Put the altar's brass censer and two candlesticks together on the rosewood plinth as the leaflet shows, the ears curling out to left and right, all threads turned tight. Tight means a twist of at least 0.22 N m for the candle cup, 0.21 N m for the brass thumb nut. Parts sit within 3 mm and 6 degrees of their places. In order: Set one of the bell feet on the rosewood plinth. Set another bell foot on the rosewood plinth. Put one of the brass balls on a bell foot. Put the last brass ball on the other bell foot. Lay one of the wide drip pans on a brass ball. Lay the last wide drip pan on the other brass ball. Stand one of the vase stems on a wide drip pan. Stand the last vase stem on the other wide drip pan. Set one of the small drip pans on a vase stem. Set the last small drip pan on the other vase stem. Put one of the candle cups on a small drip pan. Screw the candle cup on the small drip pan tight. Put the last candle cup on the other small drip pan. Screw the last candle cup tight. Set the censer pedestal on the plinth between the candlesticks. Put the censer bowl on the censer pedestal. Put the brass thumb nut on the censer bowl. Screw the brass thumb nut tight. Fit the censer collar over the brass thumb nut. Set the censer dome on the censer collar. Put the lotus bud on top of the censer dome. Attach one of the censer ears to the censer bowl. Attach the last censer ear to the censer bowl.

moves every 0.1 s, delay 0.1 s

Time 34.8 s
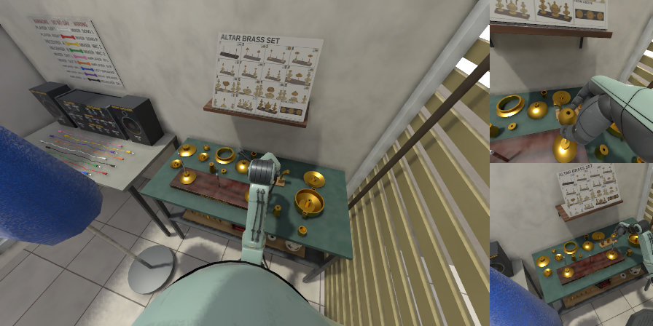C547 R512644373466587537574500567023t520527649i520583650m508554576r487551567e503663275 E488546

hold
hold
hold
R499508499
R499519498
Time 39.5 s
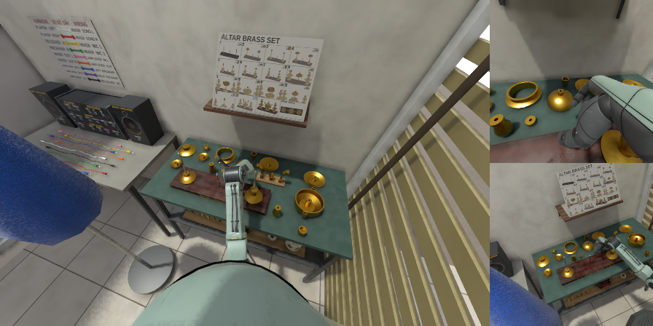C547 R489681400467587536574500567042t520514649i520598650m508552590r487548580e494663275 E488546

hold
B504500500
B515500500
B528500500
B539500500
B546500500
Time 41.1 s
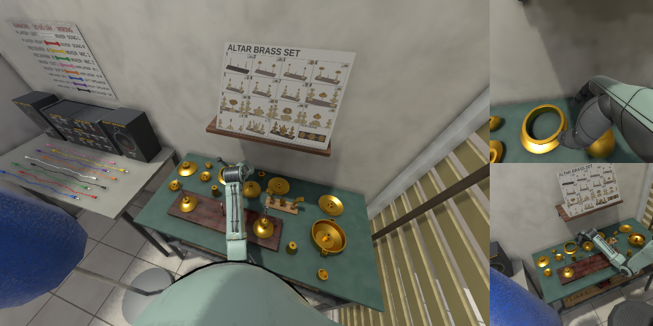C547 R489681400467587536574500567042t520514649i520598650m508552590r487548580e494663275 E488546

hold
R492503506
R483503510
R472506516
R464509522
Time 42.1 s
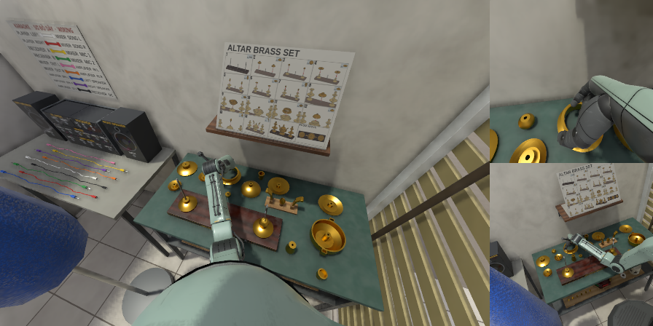C547 R463688416467587536574500567042t520514649i520598650m508552590r487548580e483655290 E488546

R470515520
R481511513
R490506507
R497503503
hold
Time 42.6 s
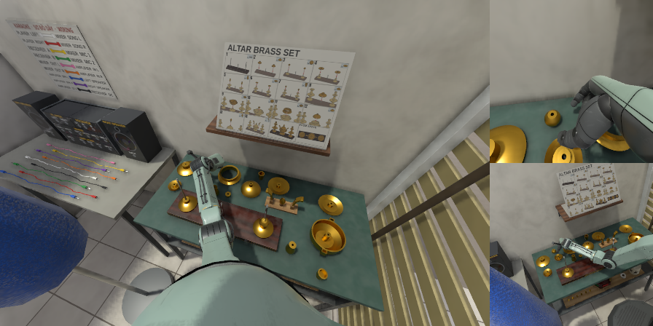C547 R449695426467587536574500567042t520514649i520598650m508552590r487548580e476646300 E488546

hold
hold
hold
R496505506t500504500i500496500
R491510512t500505500i500495500
R489513514501500500500t500505500i500495500
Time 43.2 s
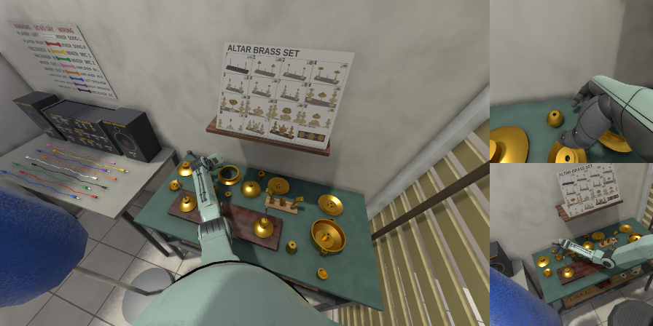C547 R447697428467587537574500567039t520516649i520596650m508552590r487548580e475645302 E488546

R490514513t500504500i500495500
R492511510t500504500i500495500
R493507508i500495500
R495505505t500504500i500495500
R497503503t500504500i500495500
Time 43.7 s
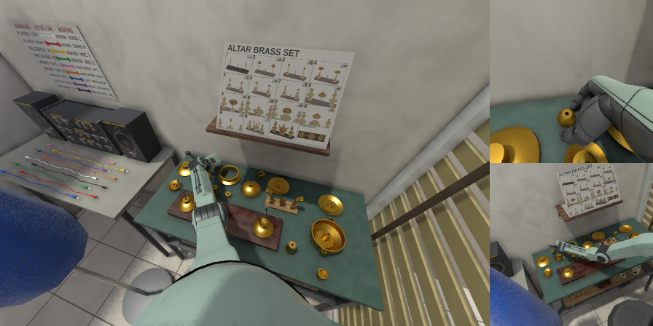C547 R443703434466587537574500567029t520522649i520589650m508552590r487548580e471636310 E488546

R499502501t500504500i500495500
Rt500504500i499500500
Rt500504500
Rt500503499i500495499
Rt501509498i502487497m500500497r500500497
Rt501515497i503481496m500499496r500500496
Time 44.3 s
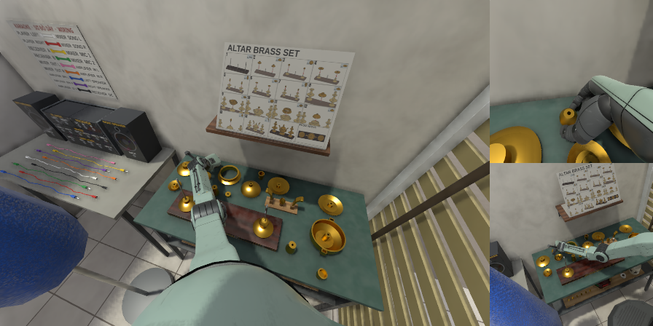C547 R442703434466586537574500567024t520527649i519586650m508552590r487548580e470634312 E488546

Rt501517497i503482496
Rt501517496m500500496r500500497
Rt501518496m500500496r500500497
R500496500m500500496r500500497
R500493500m500500496r500501497
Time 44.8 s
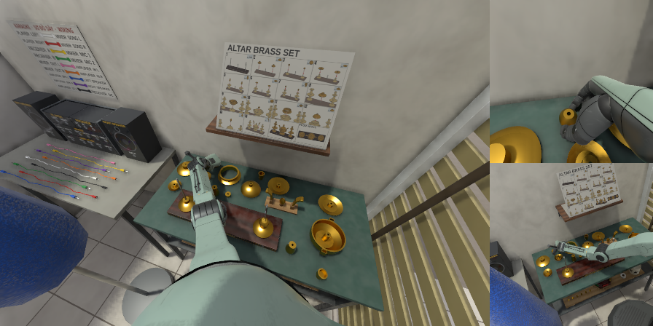C547 R442703434466586537574500567022t519527648i520583650m508552583r487548574e470634312 E488546

R500494500m500500496r500501497
hold
R500499500t502517496m500501497r500501497
R500499500
R500498500
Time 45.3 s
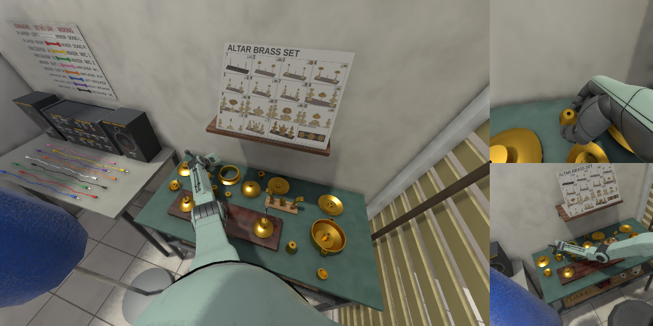C547 R442702434467587537574500567022t519527648i520584650m508552578r487550570e470635311 E488546

R500494499m500501499r500502498e500496500
R500486500e500487500
R500479500e500482500
R501474499e501482499
R501475499e501481499
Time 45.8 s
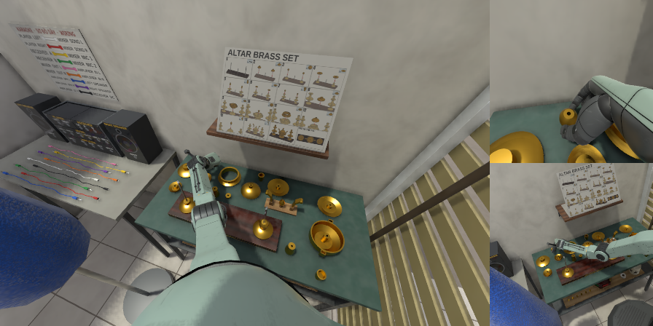C547 R442701434466586537574500567022t519527648i520584650m508554576r487552567e470635311 E488546

R500478500e500479500
R500480500e500479500
R500484500e500478501
R500492500e499484502
hold
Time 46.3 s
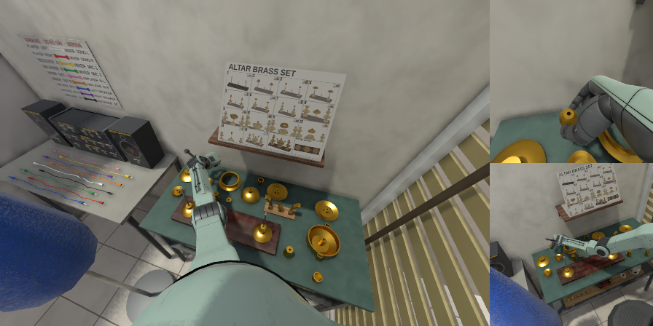C547 R442701434466586537574500567022t519527648i520584650m508554576r487552567e470635311 E488546

Rt503517497i502483496
hold
hold
R498493494
R496486489
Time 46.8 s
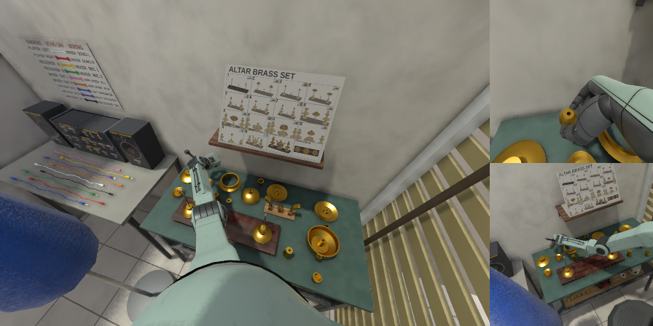C547 R442701434467587537574500567023t520527649i520583650m508554576r487552567e470635311 E488546

R494480483500499501500
R492476479
R492475476500498500500
R492473473500497500500
R492471470500496500500
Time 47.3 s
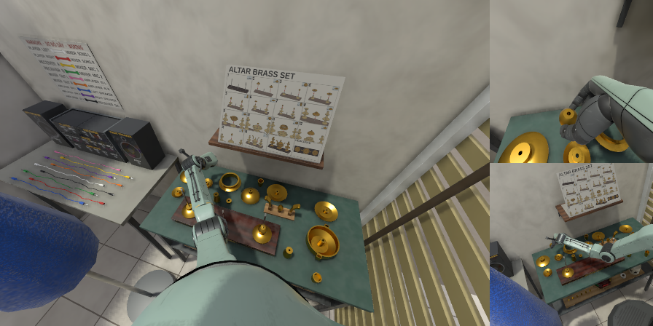C547 R439691425465586537573500568022t520527649i520584650m508554576r487552567e472645300 E488546

R491469467499496500500
R491467464499495500500
R492466463500495500500
R492466462499495500500
R491466461499496500500
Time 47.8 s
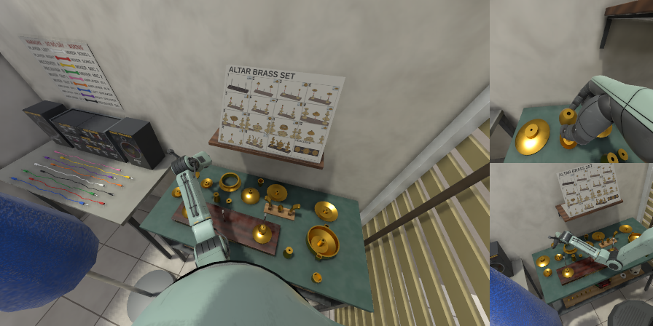C547 R434673406463586535568499574022t520527649i520584650m508554576r487552567e473654288 E488546

R491468461499496500500
R491472459499497500500
R491475456499498500500
R492481453
R493488453499499500500
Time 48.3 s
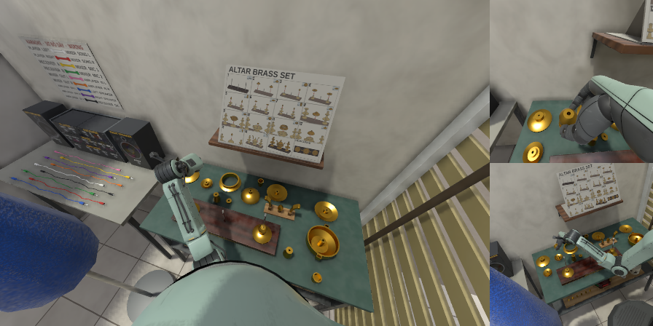C547 R430657383461586532563500577022t520527649i520584650m508554576r487552567e473659278 E488546

R495497458499498500500
R497504467
R498508479
R499508491
R499505498
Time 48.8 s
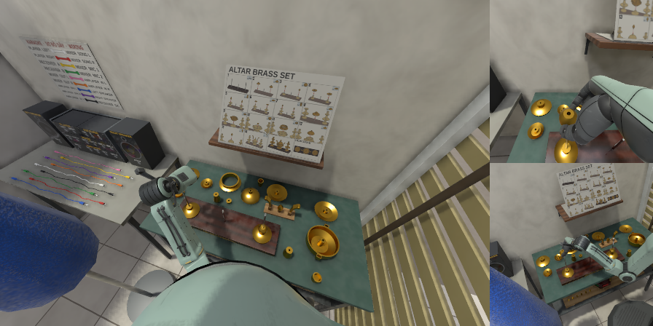C547 R427656363460586531562500578023t520527649i520584650m508554576r487552567e475663267 E488546

hold
hold
R501499499
hold
Rt501517496
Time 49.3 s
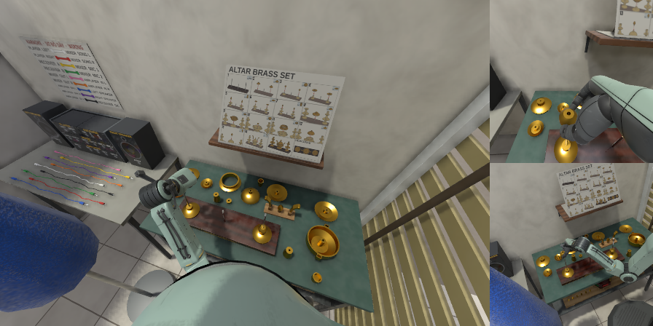C547 R427657362460586531562501579023t520527649i520584650m508554576r487552567e475664266 E488546

hold
hold
R500501500
R500502499
R500503499
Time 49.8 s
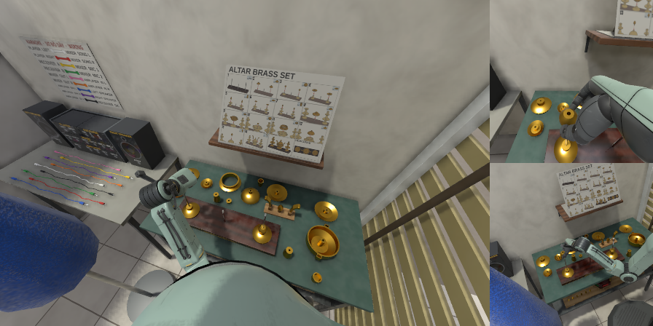C547 R427657362460586531562501579022t520527649i520584650m508554576r487552567e475664266 E488546

R500504499
R500505499
R500505499
R500504500
R500504500
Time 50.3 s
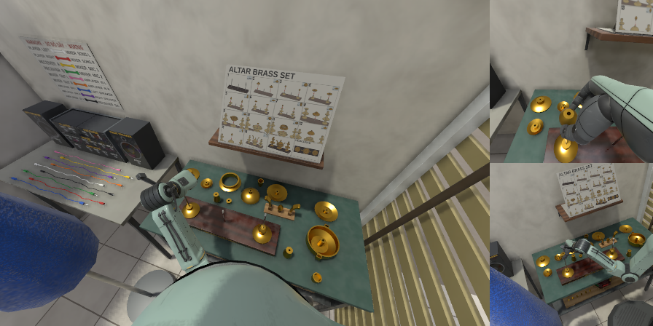C547 R427660362460586531562501579022t520527649i520584650m508554576r487552567e476664264 E488546

R500504500
hold
hold
hold
hold
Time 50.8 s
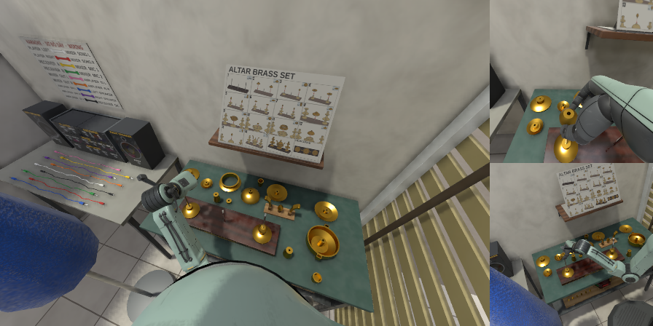C547 R427661362460586531562501579022t520527649i520584650m508554576r487552567e477665263 E488546

hold
R500508499
R500519499
R500532499
R500542499
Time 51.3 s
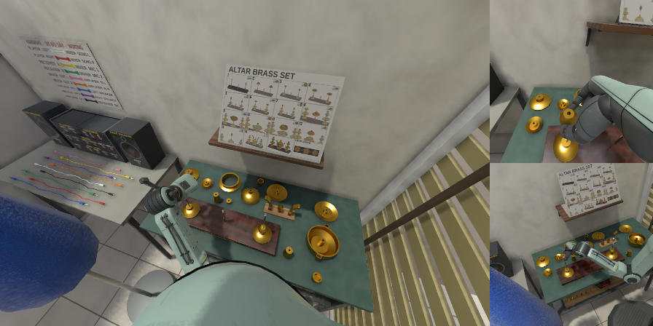C547 R427667362460586531562501579022t520527648i520584650m508554576r487552567e478665262 E488546

R500549499
R500551499
R500548499
R500541499
R500529498
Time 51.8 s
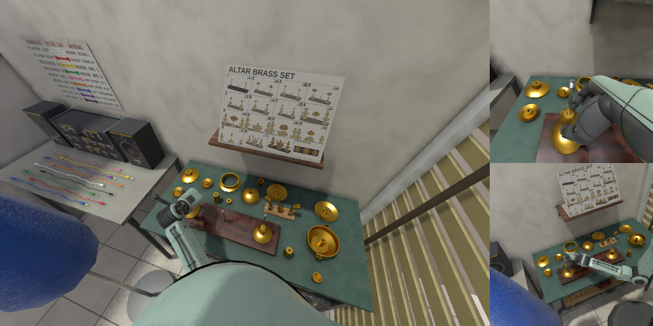C547 R427694362460587531562501579022t520527648i520584650m508554576r487552567e485668253 E488546

R500518499
R500508499
hold
hold
R499501499t500508498i501491498
Rt499500500i500499500
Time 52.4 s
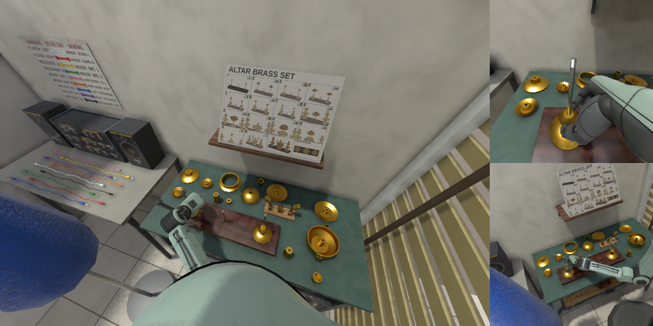C547 R427701362460586531562500579022t520528648i520584650m508554576r487552567e487669251 E488546

Rt500499500i500501500
Rt500499500
Rt500499500
R501500499t500498500i500500499
R506496495t500495500i500504500m500500501r500500501
R512492491t500494500i500506500m500499506r500498505
